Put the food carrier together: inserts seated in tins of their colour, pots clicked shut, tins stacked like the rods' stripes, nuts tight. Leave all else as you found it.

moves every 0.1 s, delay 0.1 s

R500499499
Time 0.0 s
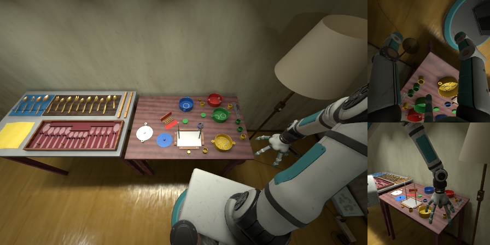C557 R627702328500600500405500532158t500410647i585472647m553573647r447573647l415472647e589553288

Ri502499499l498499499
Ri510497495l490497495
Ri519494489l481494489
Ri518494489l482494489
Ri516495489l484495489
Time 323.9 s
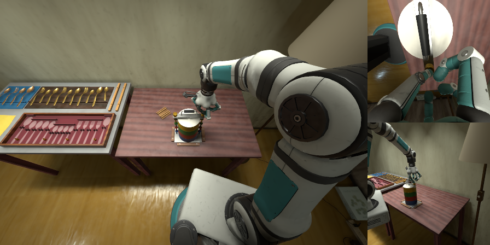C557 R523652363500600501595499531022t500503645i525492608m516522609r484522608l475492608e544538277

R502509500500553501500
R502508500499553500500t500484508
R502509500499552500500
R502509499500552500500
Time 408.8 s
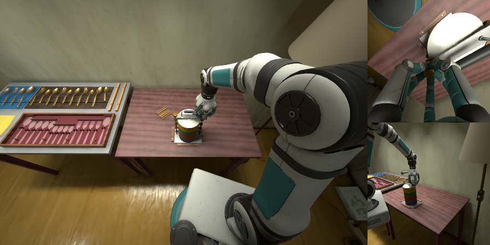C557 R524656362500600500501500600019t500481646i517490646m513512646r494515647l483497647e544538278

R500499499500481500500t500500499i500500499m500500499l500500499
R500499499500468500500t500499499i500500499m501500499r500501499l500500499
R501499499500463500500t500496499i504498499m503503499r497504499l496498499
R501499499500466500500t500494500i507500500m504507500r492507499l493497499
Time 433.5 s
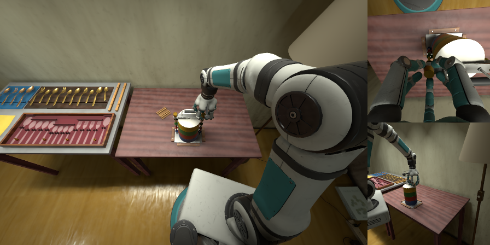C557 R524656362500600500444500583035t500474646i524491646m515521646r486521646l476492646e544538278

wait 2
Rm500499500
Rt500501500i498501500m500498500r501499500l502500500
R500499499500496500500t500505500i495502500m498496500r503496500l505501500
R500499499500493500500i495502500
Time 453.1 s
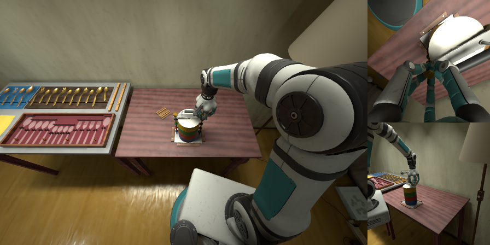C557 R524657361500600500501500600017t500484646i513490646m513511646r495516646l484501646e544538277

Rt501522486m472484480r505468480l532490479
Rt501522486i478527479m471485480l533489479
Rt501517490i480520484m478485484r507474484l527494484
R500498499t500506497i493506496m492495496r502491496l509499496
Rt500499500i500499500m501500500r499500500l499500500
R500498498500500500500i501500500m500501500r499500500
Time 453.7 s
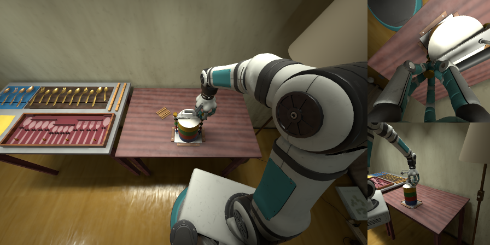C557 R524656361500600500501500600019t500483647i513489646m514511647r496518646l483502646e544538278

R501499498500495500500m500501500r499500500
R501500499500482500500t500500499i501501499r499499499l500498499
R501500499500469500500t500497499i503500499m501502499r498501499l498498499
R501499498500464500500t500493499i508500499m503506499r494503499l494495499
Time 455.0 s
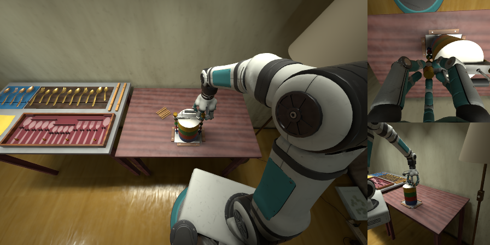C557 R524657361500600500443500582033t500477647i523492647m514521646r486520647l477493647e544538278

R500499498t500505500i495501500r503495500l505502500
Ri495501500m499494500r503495500l505502500
Rt500501500i495501500m499493500r503495500l505502500
R501500497500502500500t500500499i495502500r504495499l501500499
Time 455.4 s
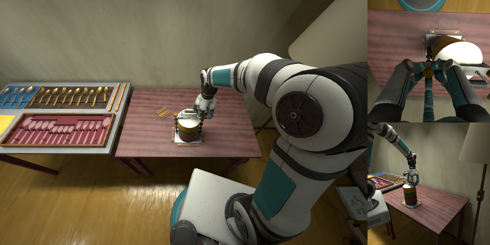C557 R524656362500600500439499579025t500480647i518494647m511520647r489515647l482494647e544538278

R501500497500506500500i500500499m498492499r501499499
R501500498500509500500i500500499m498493499
R501500498500511500500i498501499m500497499r502497498l502500499
R501500498500511500500t500508496i487505494m494490493r508488493l512503494
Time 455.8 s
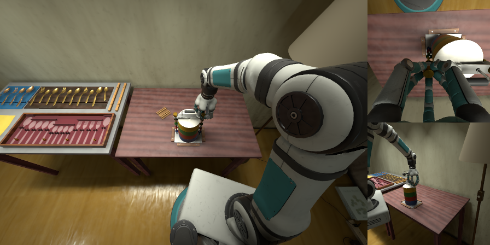C557 R524656362500600500448499585021t500480647i518494647m509514648r490515648l481494647e544538278

R501500498500511499500t500516492i477508487m487482486r515479486l522507487
R501499498500512499500t500521488i471510479m482475479r519473478l530508480
R502499498500512500500r517473478
R502499498500511500500i473511480m483477480r516472478l529506480
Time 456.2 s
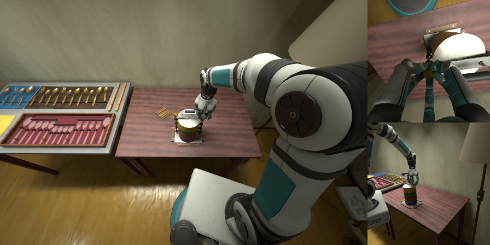C557 R524657361500600500463500593016t500483646i515493646m509512646r493514647l483497646e544538278

R501498497500511500500i473513480m482478480r514472478l529505480
R501498497500512500500r513471478l529503480
R501498498500512500500i474515480m481480481
R501498498500512499500i474516480m480480481r511470478l529501481
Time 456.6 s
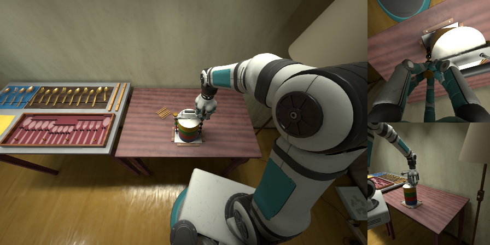C557 R524657361499600501478499598017t500483646i514491646m511511646r495515647l483499646e544538277

R501498498500513499500
R501498498500513500500i475519480m478482481r509468478l530499481
R501498498499512500500
R501498498499510500500i476522480m477483481r506467478l530496481
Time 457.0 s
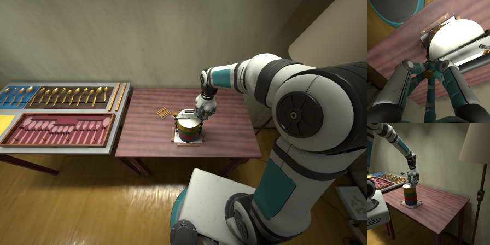C557 R524657361499600501495499600017t500483646i513490646m512510646r497516646l483500646e544538278

Ri477523480m476484481r505466478l530495481
R501498497500503499500m475484481r504465478l531493481
Rt501519488i477524479m475485481r503465477l531492480
hold
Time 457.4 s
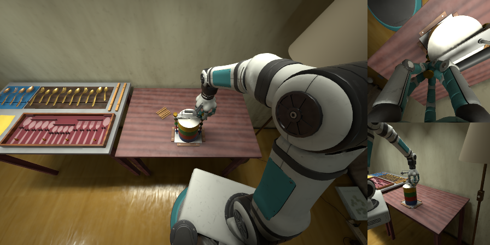C557 R524657361500600501500499600017t500483646i514490646m513509646r498516646l483500646e544538277

Rt500511494i484511489m485490490r505478488l519496490
R501497498t500501499i498500499m498499499r500498499l502500499
Rt500499500i500499500m500501500r500501500l499500500
R501498498500500500500m500501500
R501499498500490500500t500499500i500501500r499500500l500498500
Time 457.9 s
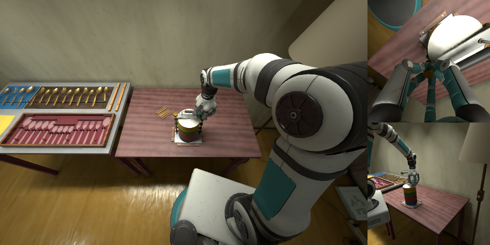C557 R524656361500600500501500600021t500481646i515489646m514511647r497519647l481501646e544538278

R501499498500476500500i501500499m499500499l500498499
R501499498500466500500t500496500i504499499m502503499r497502499l497497499
R501499499500464500500t500494500i508500500m503507499r491505499l494495500
R500499499500471500500i507501500m502508499r490505498l495494500
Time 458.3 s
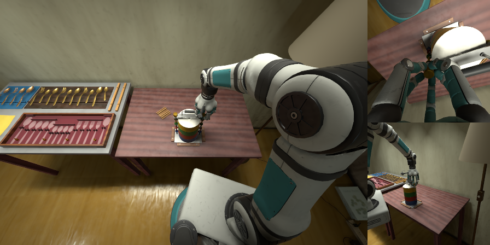C557 R524656361500600500462500592025t500479646i517489646m515514646r495520647l480498645e544538278

R500499499500485500500i505502501m500506500r491501500l497496501
Rm501504501r496499501l499498501
Rl500499501
Ri500501500
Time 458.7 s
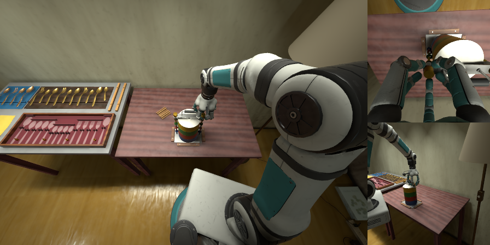C557 R524656361500600500444500583035t500475646i524491647m514521646r485522647l476493647e544538278

R501499498500498500500t500502501i497502500m500499501r501498500l503500500
R501499499500495500500t500504501i496502500m499497501r503495500l505501500
R501499499500494500500t500504500i495502500m498496500l505501500
Rt500506500i495502500m498494500r503495500l505502500
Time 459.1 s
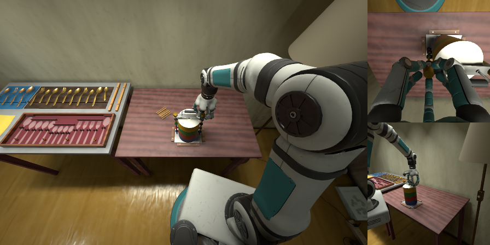C557 R524656362500600500440500580030t500478647i520493647m513521647r487518647l479493647e544538278

Rt500506500i495502500m498494500r503495500l505502500
Rt500505500i495502500m498493500r503495500l506502500
R501500498501501500500t500500499i499500499m498493499r504495499l501500499
R501500498501504500500i500500499m498492499r501499499
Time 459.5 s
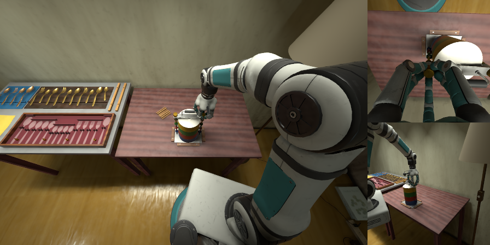C557 R524656362500600500440500580022t500481648i518494648m510517648r490515648l483495648e544538278

R501500498500506500500m498493499
R501499498500507500500t500507497i491503496m497493496r505492495l509502496
R501500498500508500500t500518491i477508486m488482486r514479485l524507486
R501500498500508499500t500527483i465511474m480472473r522469472l536511473
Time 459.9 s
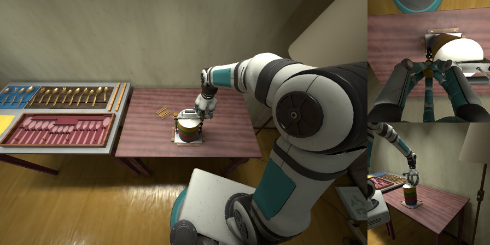C557 R524656362500600500449500586018t500482646i516494646m509514647r491514647l483495646e544538278

R501499498500507499500t500528480i463512469m477469468r523466466l538511468
R501498498500507500500t500527481m478470469r521466467l538509469
R501498498500508500500i465513470m478471470
R501498498500508500500l537508470
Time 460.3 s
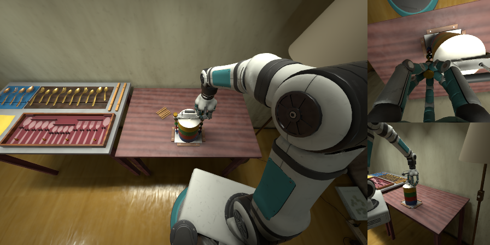C557 R524657361500600500458500591016t500483646i515493646m509513646r494514646l484497646e544538278

R501498498500508500500i466515470m477472470r519465468l537507470
R501498498500508500500
R501498498500508500500i466517470m475473470r517464468l538505470
R501498498500509500500
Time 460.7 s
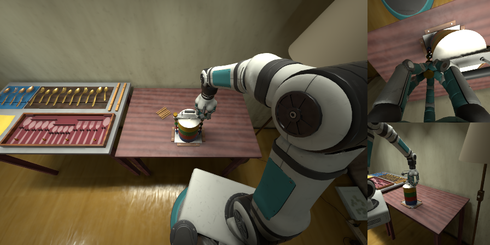C557 R524657361500600500469500595016t500483646i514492646m510512646r495515646l484498646e544538278

R501498498500509500500i467518470r515463468l538503470
R500498498500509500500
R500498498500509500500i467521470m473475470r513462468l538500470
R501497498500509499500
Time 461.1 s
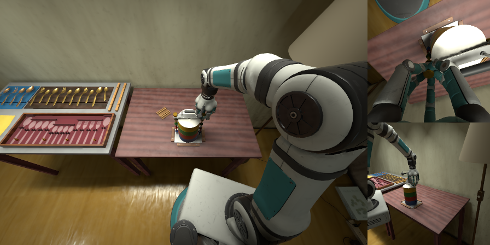C557 R524657361499600501480499598016t500483646i514490646m511511646r496515646l484499645e544538278

R501497498500509499500i468523470m471476470r512461467l539498470
R500497498499509500500
R501497498499510500500t501527481i469524471r510460467l539496470
R501498498500510500500t501527481i470525470m470477470r509459467
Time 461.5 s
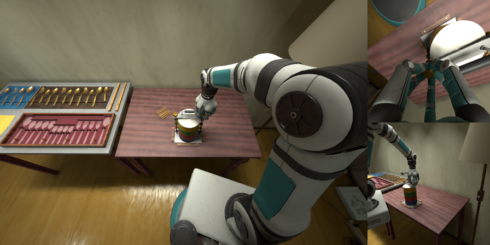C557 R524657361500600500491500600017t500483646i514490645m512510646r498516646l485499645e544538278

R500497498500510500500t501527481i470527471r508458467l540494470
R500497498499510500500t501527481i471528471m468479470r507458467l540493469
R500497498499509499500
Rt501527481i472530471m467480470r505457466l540490469
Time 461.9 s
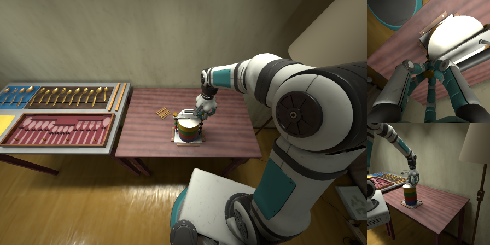C557 R524657361500600500501500600017t500483646i513489645m513510645r499516646l485500645e544538278

Rt501527481i472531471m466480470r504456466l541489469
R501497498500503500500t502527481i473532471r503455466l541488469
Rt502527480i473533470m465481470l541487468
Rt502527480r502454465l541486468
Rt501516491i478519483m478486484r507468479l528494483
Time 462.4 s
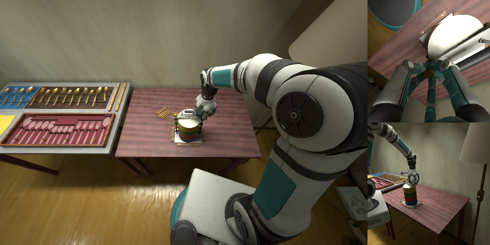C557 R524657361500600501501499600017t500483646i513489645m513510646r499516646l484500645e544538277

Rt500502499i498502499m498499499r500497499l503499499
R500497498499502500500t500499500i501500500m500501500r500501500l499500500
R500498498500499500500m500501500
R500499498500490500500t500499499r500500499l500498499
R501499499500476500500i501501499m499501499r499500499l500498499
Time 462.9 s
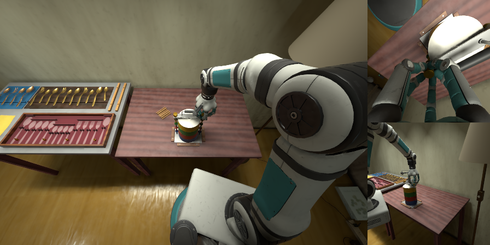C557 R524657361500600500494500600022t500481646i515488646m515512646r498519647l482500646e544538278

R501499499500466500500t500496499i504499499m501503499r497502499l497497499
R501499499500463500500t500493500i508501500m503507499r491505499l494494500
R500499498500471500500t500494501i508502501m502508500r489503500l494494501
R500499499500486500500t500497501i505503501m500506501r491501501l496495501
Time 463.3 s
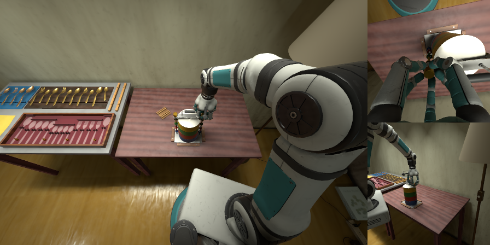C557 R524657361500600500447500585032t500475646i522490646m515518645r490522645l477495646e544538278

Ri502502501r495499501l499498501
hold
Rm501501501
R501497498500502500500i500501500
R501495498500506500500
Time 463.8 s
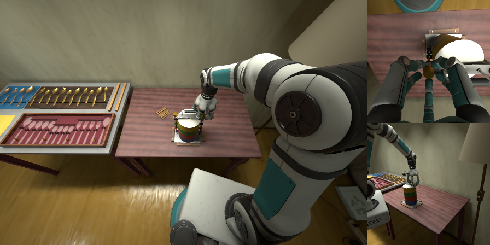C557 R524657361500600500445500583035t500475646i524492647m514521646r485521646l476493647e544538278

R501489499500510500500l500499500
R501479499500513500500m500499500
R497469499501514500500
R489461499500512500500
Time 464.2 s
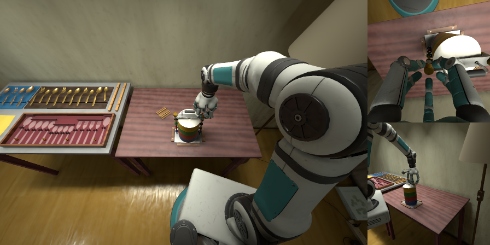C557 R524650361500600500459500591035t500475646i524492647m515521647r485521646l476492647e545537274

R476465499500513500500
R460482500500519500500
R449495501500524500500
R446500501500526500500
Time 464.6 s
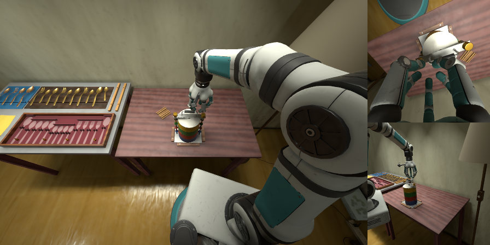C557 R510639362500600500484500599035t500475646i524492647m515520647r485521646l476492647e540537274

R449502501500526501500
R454507500500523501500
R466516500500517501500
R483527500500509501500
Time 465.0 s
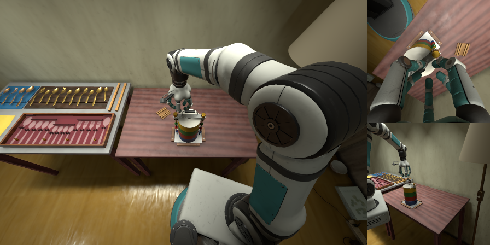C557 R488641362501600500520500598035t500475646i524492647m515520647r485521646l476492647e533541280

R496530499500500501500
R501525499501491501500
R501518499501487500500
R501512498500488500500
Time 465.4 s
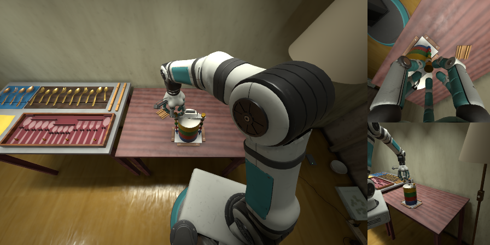C557 R486653363500600500516500599035t500475646i524492647m515520647r485521646l476492647e530543284

R501506498500492500500
R501501499
hold
hold
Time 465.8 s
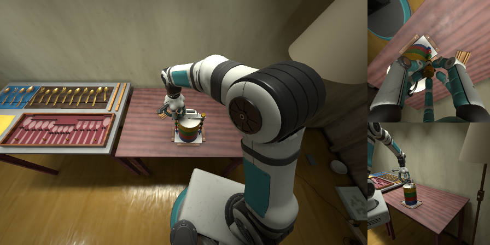C557 R486656363500600500507500600035t500475646i524492647m515520647r485521646l476492647e530544285

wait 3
R501499499
hold
hold
R501499499500495500500t500503500i497501500m498497500r501498500l503501500
R501499499500492500500t500504500i495501500m497496500r502496500l505502500
Rt500504500m497496500l505502500
Rt500504500i495502500m497495500r502496500l505502500
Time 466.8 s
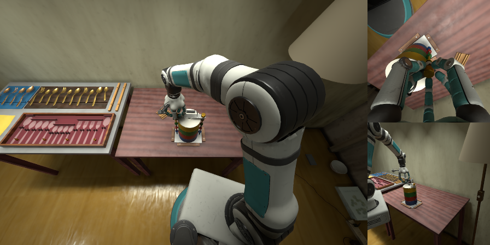C557 R486656363500600500500500600028t500478646i520493647m513517647r487518646l479492647e530544285

R500499499500499501500t500504500i495502500m497495500r503496500l506503500
R501499499500501501500t500504500i495502499m496495499l506503499
R501499499500509500500t500505500i499500499m500500499r503496500l506503499
R501499499500518500500t500499500r503496500l501501499
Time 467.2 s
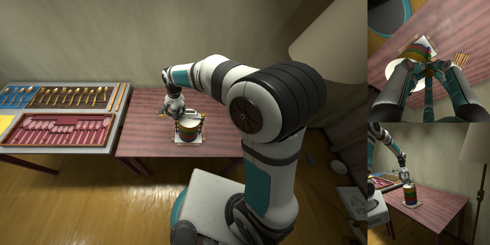C557 R486656363500600500506500600022t500481647i518494647m512515648r489515647l483494648e530544285

R501499499500522500500t500504498i492503497m494493496r504495497l508502496
R501499499500522500500t500512493i481508489m487483489r509486490l519504489
R500499499500522500500t500516491i477511486m485480487r511483487l523505486
R500499499500522500500t500516490i477512484m485481486r510482486l524504485
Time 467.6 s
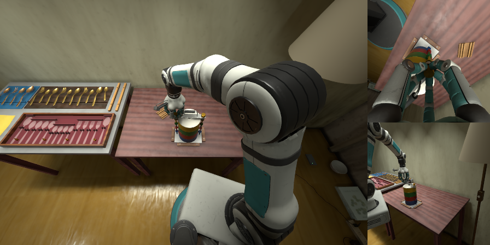C557 R486656362500600500538500592018t500482646i516491647m511512647r492514646l484497647e530544285

R501498499500522500500t500518490i476514483m483480484r511480485l526503483
R501498499501520500500t500519488i473516480m480480481r511477482l529501481
R500498499501513500500t500520487i472517479m477480480r510476482l530499480
Rm475481480r508475482l529497481
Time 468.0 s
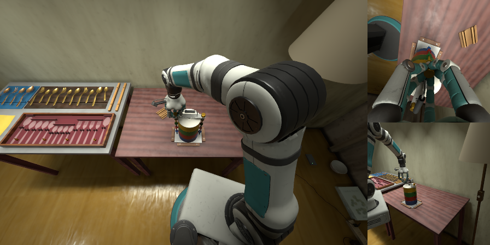C557 R486657362500600500562500579017t500483646i516491646m514510646r495515645l485500646e530544285

Ri474518479l530495481
hold
Rt500515491i478512485m483483486r509482488l524499486
R500497499t500505497i492506496m493495496r502493496l509499496
R500496499t500499500i500500501m500500501r500501500l499500500
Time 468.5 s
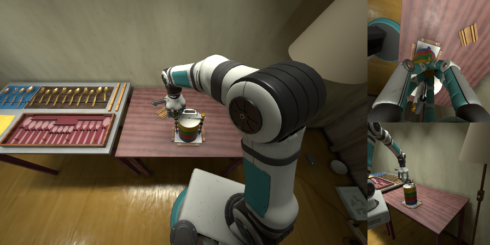C557 R486656362500600500562500578018t500483646i516490647m514510647r495515645l485500646e530544285

R500497499500499500500i501500500m500501500r499500500
R500498499500494500500r499500499
R500499498500481500500t500500499i501501499m500500499l501499499
R501499498500468500500t500498499i503500499m502502499r499501499l499499499
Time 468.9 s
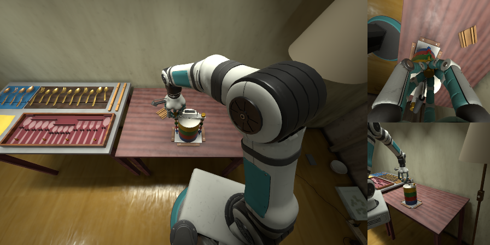C557 R486656362500600500551500586022t500481646i518490647m515513647r493517646l482499647e530544284

R501499499500464500500t500493500i507499499m503506499r496504500l493496499
R501499499500466500500i506501500m502508499r494504501l492494500
R501499499500479500500t500496501m500506500r494503501l495495501
Rm498503501r496501501
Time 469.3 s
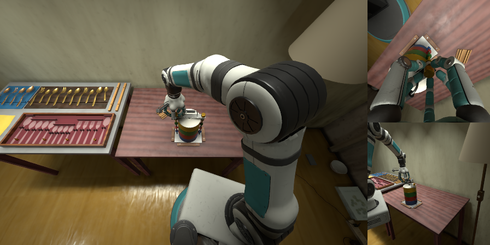C557 R486656363500600500507500600034t500474646i523491646m517519646r487520646l476494646e530544285

Ri500501500l500499500
Ri500501500l500499500
R500499498500499500500t500502500i499501500m498499500r500499500l502500500
R500499499500496500500t500505500i496502500m496496500r502496500l505501500
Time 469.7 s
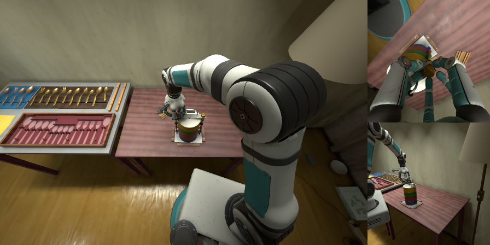C557 R486656363500600500506500600034t500475647i524492647m515520647r486520646l476493647e530544285

R501499499500494500500t500505500m496495500
R501499499500495500500t500505500i495502500m496495500r503496500l505501500
Rt500505500i495502500m496495499r503496500l505502500
Rt500505500i495502500m499499499r503496500l505502500
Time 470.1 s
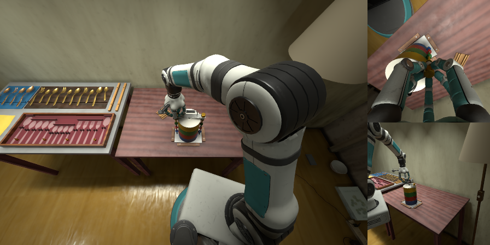C557 R486656363500600500499500600023t500481647i519494647m511516648r489516647l481493647e530544285

R501499499500501500500t500501500i497501500r503496500l505502500
R501499499500505500500t500502499i497501499m498496498r501498499l502501499
R501500499500509500500t500510495i487504493m491487493r507489493l512504493
R501500499500511500500t500517490i477508485m485480486r513481485l521507485
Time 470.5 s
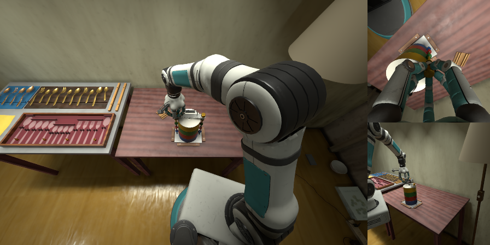C557 R486656363500600500507500600020t500482647i518494647m511515647r490515647l484495647e530544285

R501499499500511500500m486482487r512482487l520506487
R501498499500511500500i480508486
R501498499500511500500i480509486r510482487l520505487
R501498499500511500500t500517490i478511484m483482485r511479485l523504485
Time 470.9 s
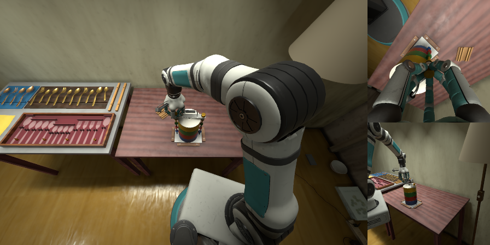C557 R486656363500600500523500597018t500483646i516492646m512512646r492515646l484496646e530544285

R501498499500511500500t500519488i475513482m481480483r512477483l526504483
R500498499500511500500t500521487i474514480m479480481r513476482l528504481
R500498499500512500500i474515480r512476482l527503481
R500497499500512500500i474516479m477481481l527501481
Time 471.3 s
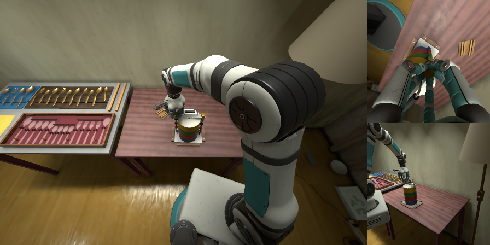C557 R486657363500600500539500592017t500483646i515490646m513511646r493514645l485497646e530544285

R500497499500512500500i475518480r510475482l528500482
R500497499500512500500m475483482l528499482
R500497499500512500500i475519480l528498482
R500497499500512500500
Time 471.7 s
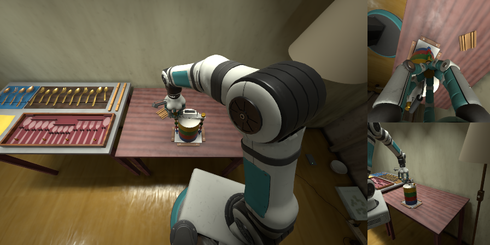C557 R486657363500600500554500584017t500483646i515490646m513511646r493514645l485497646e530544285

R500497499500511500500i476520479m474484481r509474482l529496481
R500497499500507500500
hold
Rt501520487i476520480r509474482l529495481
